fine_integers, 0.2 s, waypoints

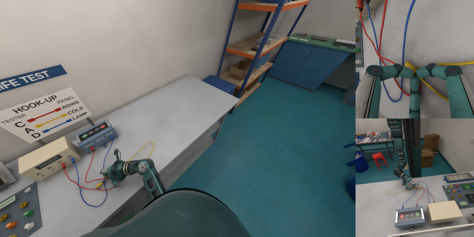R 241 395 10, -13 64 -75, 15 -74 -66, 7, tips 0 -13 136, 11 6 137, -9 5 137. Base. Camera 108 14 682, 66 13 -74, 18 -98 0
24104,39512,1031,-24143,-2462,928,707,0,-1252,13599,1076,621,13704,-915,528,13733,0,0,0

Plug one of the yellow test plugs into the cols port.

24141,39316,1031,-24204,-2462,927,0,0,-815,13412,416,266,13307,-430,237,13280,12,0,-10
